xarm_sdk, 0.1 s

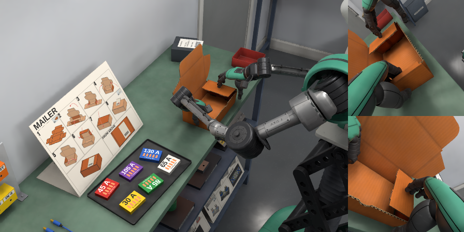R 492 -9 958, 18 -9 -98, 98 4 18, 85, tips 15 -2 125, 21 96 125, 4 99 127, -12 96 122, -28 98 106. L 508 188 905, 0 0 -100, -16 99 0, 3, tips 16 -47 121, 21 -66 124, 4 -66 124, -12 -66 121, -27 -66 109. Base. Camera -252 1230 2043, 49 -58 -65, -77 -64 -1
right.set_servo_cartesian([492.5, -9.4, 958.1, 169.6, 5.7, 91.3])
right.set_gripper_position(753)
right.move_thumb(15.1, -2.3, 124.5)
right.move_index(21.1, 96.3, 125.1)
right.move_middle(4.5, 99.0, 126.5)
right.move_ring(-12.4, 96.4, 121.9)
right.move_little(-27.9, 97.6, 105.9)
left.set_servo_cartesian([508.0, 188.4, 904.8, 179.8, -0.1, -171.0])
left.set_gripper_position(30)
left.move_thumb(15.8, -47.4, 121.4)
left.move_index(20.9, -65.5, 124.5)
left.move_middle(3.8, -66.1, 123.8)
left.move_ring(-12.2, -66.3, 120.9)
left.move_little(-27.5, -66.0, 109.2)
base.move(0.0, 0.0, 0.0)

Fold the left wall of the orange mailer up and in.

right.set_servo_cartesian([486.4, -8.1, 968.8, 169.6, 5.7, 91.8])
right.set_gripper_position(747)
right.move_thumb(15.5, -3.1, 124.7)
right.move_middle(4.7, 97.8, 126.8)
right.move_ring(-12.4, 96.6, 121.9)
right.move_little(-27.7, 97.0, 105.8)
left.set_servo_cartesian([508.9, 190.6, 900.4, 179.3, 0.0, -170.7])
left.set_gripper_position(0)
left.move_thumb(20.4, -75.9, 103.8)
left.move_index(20.2, -48.1, 118.6)
left.move_middle(4.1, -59.0, 121.4)
left.move_ring(-12.0, -63.2, 120.1)
left.move_little(-27.6, -65.0, 109.1)
